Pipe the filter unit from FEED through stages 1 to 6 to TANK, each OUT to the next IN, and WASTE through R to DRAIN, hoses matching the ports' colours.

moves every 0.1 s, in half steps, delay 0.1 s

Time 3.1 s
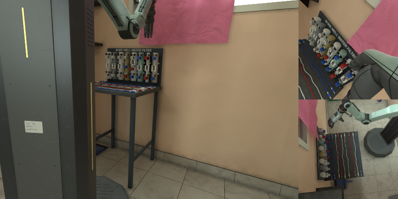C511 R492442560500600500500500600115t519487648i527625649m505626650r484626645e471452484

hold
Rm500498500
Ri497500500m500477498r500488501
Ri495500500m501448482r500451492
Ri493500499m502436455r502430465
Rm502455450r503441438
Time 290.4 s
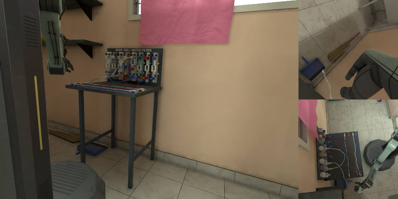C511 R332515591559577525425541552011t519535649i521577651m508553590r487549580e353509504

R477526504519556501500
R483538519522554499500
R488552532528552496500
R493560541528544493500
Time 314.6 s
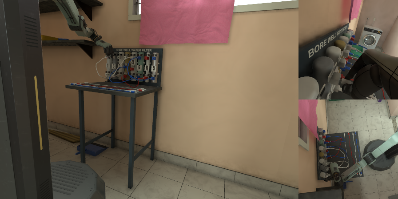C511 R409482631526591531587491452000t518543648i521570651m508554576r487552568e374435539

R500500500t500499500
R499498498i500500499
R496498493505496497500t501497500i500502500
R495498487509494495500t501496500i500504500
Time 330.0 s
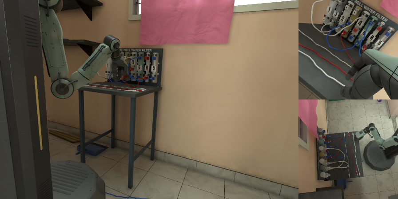C511 R454523510496598518528484595010t519536649i521577650m508553589r487548580e396533449

R574502409494506485500
R579512413490506487500
R583530424486504492500
R584546433484502496500
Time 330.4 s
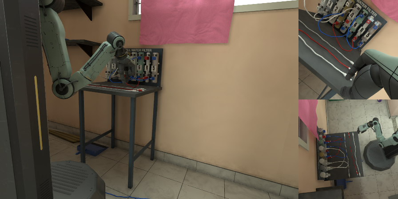C511 R471525490506599514531485594010t519536649i521577650m508553589r487548580e402532446

R581564444482498501500
R574578453481496507500
R567590459478492510500
R561596462477490513500
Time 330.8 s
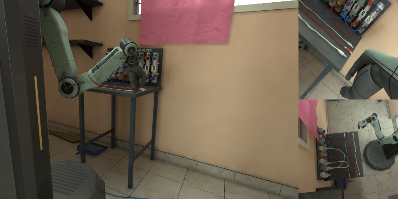C511 R487540478503600501529498596010t519536649i521577650m508553589r487548580e411530445

R557596467478488515500
R552592470481488515500
R535560480487492510500
R514524492
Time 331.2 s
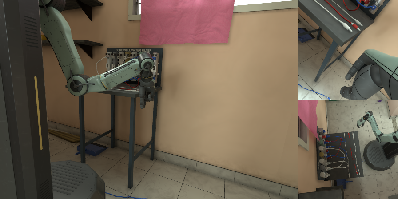C511 R498560470491599487520515597010t519536649i521577650m508553589r487548580e422526445

hold
hold
hold
R501500502t500496501i500505501
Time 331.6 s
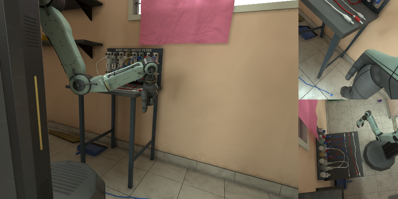C511 R499561470491599486519516597010t519536649i521577650m508553589r487548580e421526445

Rt500484503i499519503
Rt500467502i499536501
Rt500459498i499540497
Rt500467496i500528495
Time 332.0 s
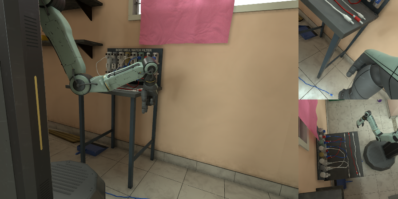C511 R499561470491599486519516597048t519512652i519605653m508553589r487548580e421526446

hold
hold
hold
R530542508507494492500t500501500i500499500
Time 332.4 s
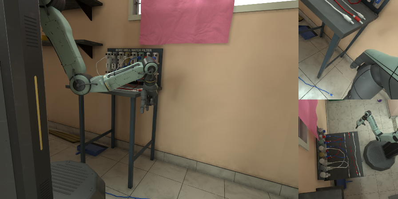C511 R499561470491599486519516597083t519487647i519625648m508553589r487548580e421526446

R560582516515488482500t500504501i500496501
R568600518516488479500t500507501i500493501
R568598518512492477500t500510501i500491501
R565592520509494476500t500511500i500490500
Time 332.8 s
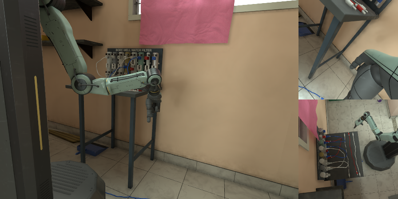C511 R511578473503600494514505599074t519493649i520619650m508553589r487548580e426525445

R562586520506496478500t500511500i500490500
R557580518504498479500t500510500i500490500
R549572518501500481500t500509499i500490498
R546566515499502482500t500510494i500490492
